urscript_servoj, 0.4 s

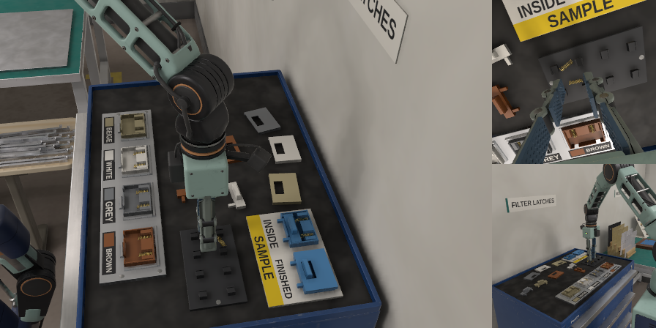R joints 16 39 -19 89 14 54 -37, 513 -263 48, 0 -1 -100, -3 -100 1, 32. Torso joints 433. Camera 454 -837 716, 15 73 -67, 98 -18 2
servoj([0.2723, 0.6857, -0.3231, 1.5522, 0.2451, 0.9419, -0.6416])
rq_move(197)
set_torso([0.433])

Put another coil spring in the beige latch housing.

servoj([0.2739, 0.6942, -0.3256, 1.5430, 0.2505, 0.9454, -0.6280])
